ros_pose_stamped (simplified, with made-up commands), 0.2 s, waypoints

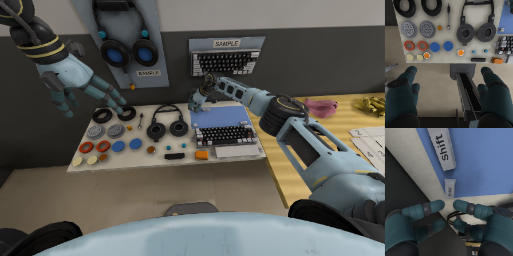R 647 -38 31, 20 45 -87, -97 24 -10, 11, tips 19 -14 109, 19 14 109, -19 14 109, -19 -14 109. L 395 240 302, 0 0 -100, 0 -100 0, 112, tips 19 66 131, 19 -66 131, -19 -66 131, -19 66 131. Camera 126 -4 558, 57 -5 -82, -8 -100 0
right_pose: {position: {x: 0.6468, y: -0.0381, z: 0.0306}, orientation: {x: -0.606, y: 0.753, z: 0.118, w: 0.226}}
right_gripper: {position: 0.0115}
right_thumb: {thumb_x: 0.0188, thumb_y: -0.0137, thumb_z: 0.1091}
right_index: {index_x: 0.0186, index_y: 0.0139, index_z: 0.1091}
right_middle: {middle_x: -0.0186, middle_y: 0.0141, middle_z: 0.1092}
right_ring: {ring_x: -0.0186, ring_y: -0.0140, ring_z: 0.1093}
left_pose: {position: {x: 0.3955, y: 0.2404, z: 0.3021}, orientation: {x: 1.000, y: 0.001, z: -0.001, w: 0.000}}
left_gripper: {position: 0.1117}
left_thumb: {thumb_x: 0.0186, thumb_y: 0.0661, thumb_z: 0.1310}
left_index: {index_x: 0.0186, index_y: -0.0661, index_z: 0.1310}
left_middle: {middle_x: -0.0186, middle_y: -0.0661, middle_z: 0.1310}
left_ring: {ring_x: -0.0186, ring_y: 0.0661, ring_z: 0.1310}

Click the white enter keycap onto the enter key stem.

right_pose: {position: {x: 0.6468, y: -0.0378, z: 0.0126}, orientation: {x: -0.605, y: 0.754, z: 0.121, w: 0.223}}
right_thumb: {thumb_x: 0.0188, thumb_y: -0.0129, thumb_z: 0.1091}
right_index: {index_x: 0.0186, index_y: 0.0135, index_z: 0.1090}
right_middle: {middle_x: -0.0186, middle_y: 0.0134, middle_z: 0.1093}
right_ring: {ring_x: -0.0186, ring_y: -0.0133, ring_z: 0.1094}
left_pose: {position: {x: 0.3962, y: 0.2400, z: 0.3020}, orientation: {x: 1.000, y: 0.001, z: -0.001, w: 0.001}}
